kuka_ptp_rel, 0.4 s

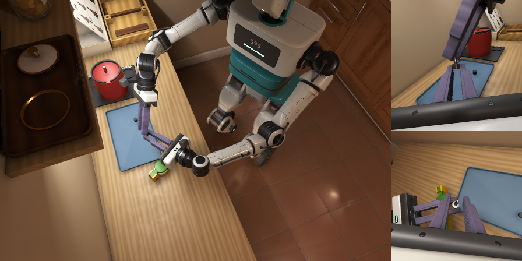R joints 63 28 -42 92 -127 88 63, 633 -131 952, 51 28 -81, -22 -87 -44, 28. L joints 55 3 -34 47 103 -62 103, 628 -111 918, 13 -97 -20, -99 -13 0, 16. Torso joints 299. Base. Camera 857 370 1875, -34 -33 -88, -69 72 0

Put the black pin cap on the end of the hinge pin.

R: PTP_REL {A1 0.69, A2 1.71, A3 1.21, A4 3.00, A5 1.74, A6 2.53, A7 1.04}
L: GRIP(0.0)
